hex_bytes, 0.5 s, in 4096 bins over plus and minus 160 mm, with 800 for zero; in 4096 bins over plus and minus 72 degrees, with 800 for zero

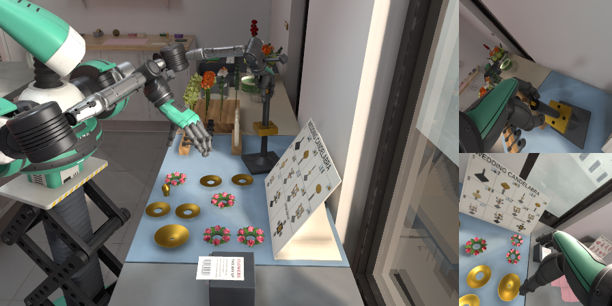R -111 449 900, 0 100 0, 94 0 -34, 96, tips 15 -12 123, 21 106 124, 4 106 125, -13 107 122, -28 104 102. L 142 446 1320, 3 100 2, -41 3 -91, 36, tips 15 -22 125, 24 -72 126, 7 -73 125, -10 -40 66, -22 -39 59. Base. Camera 743, 0 46 89, 100 -1 0

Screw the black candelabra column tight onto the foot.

8008008008008008000008008008008008008008008008008008008008008008008178068007FB7F2626A10800800800800800800800800800800800800800800800800800800
